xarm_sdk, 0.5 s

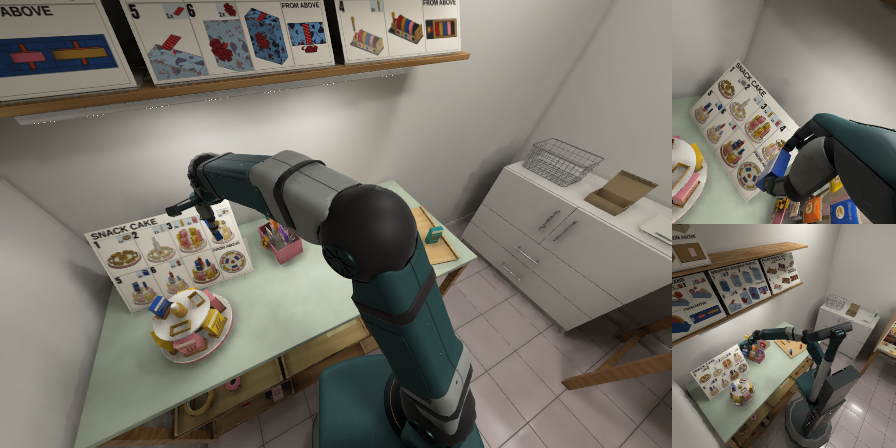R 466 495 335, -8 10 -99, 78 63 0, 22, tips 15 20 124, 15 71 125, 7 44 67. Base. Head -3 46. Camera 20 169 784, 69 -4 -72, -5 -100 0
arm.set_servo_cartesian([466.2, 494.7, 334.7, -179.9, -7.4, 128.9])
arm.set_gripper_position(199)
arm.move_thumb(15.3, 20.3, 124.2)
arm.move_index(15.1, 71.4, 125.0)
arm.move_middle(6.5, 44.2, 66.9)
base.move(0.0, 0.0, 0.0)
head.move(-2.9, 46.3)

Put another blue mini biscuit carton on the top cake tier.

arm.set_servo_cartesian([386.6, 555.1, 286.0, -179.8, -7.4, 137.5])
arm.set_gripper_position(67)
arm.move_thumb(15.5, 25.0, 123.5)
arm.move_index(15.6, 66.6, 124.3)
arm.move_middle(6.5, 44.3, 66.9)
base.move(0.1, 0.0, 0.0)
head.move(-2.8, 46.4)
